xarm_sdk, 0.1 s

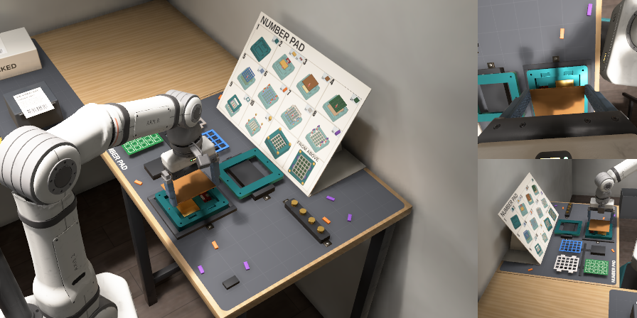R 365 202 70, 4 -10 -99, -98 -20 -2, 102. Camera 134 -634 985, 27 67 -69, 93 -38 0
arm.set_servo_cartesian([365.3, 202.1, 70.0, -178.9, -6.3, -78.5])
arm.set_gripper_position(785)

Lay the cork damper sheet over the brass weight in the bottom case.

arm.set_servo_cartesian([369.7, 186.0, 61.7, -178.3, -7.8, -78.5])
arm.set_gripper_position(703)
